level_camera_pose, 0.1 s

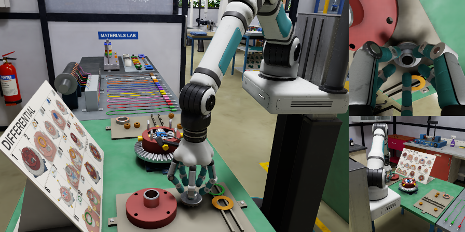R 58 464 640, 0 100 0, 98 0 21, 41, tips 0 -29 147, 27 -9 147, 17 23 146, -17 23 147, -27 -9 147. Base. Camera 513, 1 37 93, 100 -2 0
R515616410500600500598500521041t500500500i500500500m500500500r500500500l500500500 B500500500

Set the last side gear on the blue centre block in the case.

R515619410500600500598500521041m500500501r500501500l499500500
